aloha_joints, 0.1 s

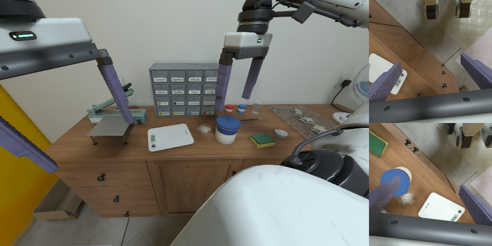R joints 28 124 1 110 -48 106 -152, 261 -420 1080, 0 1 -100, 17 99 1, 128. L joints 136 0 -101 71 143 -93 75, 371 -74 1088, -8 -10 -99, -12 99 -9, 128. Torso joints 254. Camera 131 -64 1240, 56 -59 -58, -72 -69 0
[2.365, 0.003, -1.765, 1.235, 2.488, -1.617, 1.318, 1.00, 0.483, 2.165, 0.025, 1.927, -0.841, 1.852, -2.653, 1.00, 0.254]

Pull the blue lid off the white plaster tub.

[2.307, 0.019, -1.756, 1.246, 2.499, -1.555, 1.388, 1.00, 0.465, 2.158, -0.049, 1.852, -0.917, 1.834, -2.648, 1.00, 0.254]
